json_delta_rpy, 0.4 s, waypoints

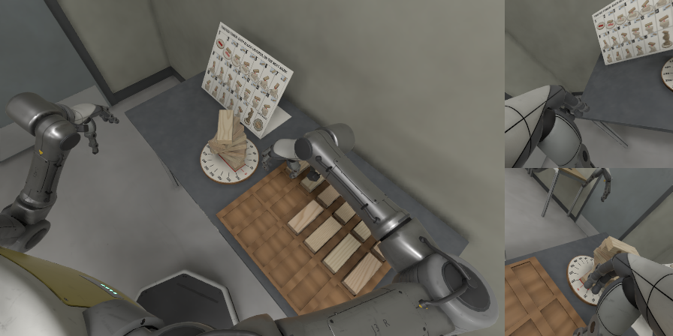R 581 -211 905, 0 0 -100, 14 99 0, 62, tips 12 12 134, 26 90 136, 7 90 136, -11 43 71. L 476 336 949, -1 0 -100, -97 -26 1, 104, tips 9 10 133, 25 -112 135, 6 -113 135, -11 -113 131. Base. Camera 175 -276 1587, 48 19 -86, 37 -93 1

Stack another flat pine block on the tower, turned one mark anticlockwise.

{"right": {"position": {"x": -42.3, "y": -111.4, "z": -104.1}, "rotation": {"roll": -0.1, "pitch": 0.3, "yaw": -17.3}, "thumb": {"thumb_x": -0.3, "thumb_y": -0.4, "thumb_z": 0.0}, "index": {"index_x": 0.0, "index_y": 0.5, "index_z": 0.0}, "middle": {"middle_x": -0.1, "middle_y": 0.5, "middle_z": 0.0}, "ring": {"ring_x": 0.0, "ring_y": 0.1, "ring_z": -0.3}}, "left": {"position": {"x": 0.1, "y": 0.0, "z": 0.1}}, "base": {"forward": -0.1, "left": 0.0, "turn_left": 0.0}}
